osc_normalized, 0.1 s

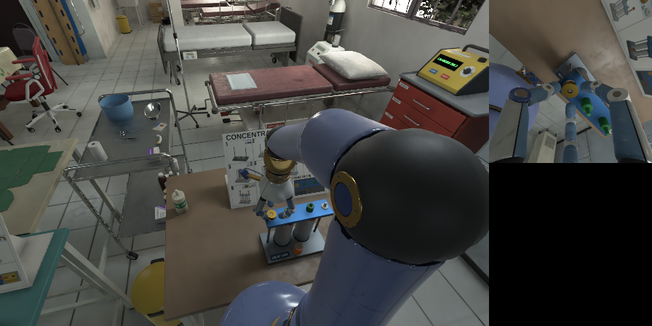R 374 -33 207, -1 0 -100, 36 -93 0, 37, tips 0 -26 146, 23 13 147, -23 13 147. Base. Camera 20 132 761, 71 -16 -69, -23 -97 0

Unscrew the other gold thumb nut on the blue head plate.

[-0.001, -0.001, -0.027, -0.017, -0.005, -0.301, 0.54, 0.000, 0.008, -0.001, -0.019, -0.007, 0.000, 0.020, -0.013, 0.000, 0.000, 0.000, 0.000]
